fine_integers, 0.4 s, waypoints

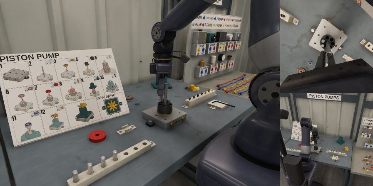R 427 15 114, 0 0 -100, -76 65 0, 10. Base. Camera -19 519 352, 70 -62 -34, -66 -75 1
42682,1539,11351,-13224,28484,61,1014,0,0,0

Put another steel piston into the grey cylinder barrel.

42673,1581,9721,-13222,28484,54,21,3,6,-2
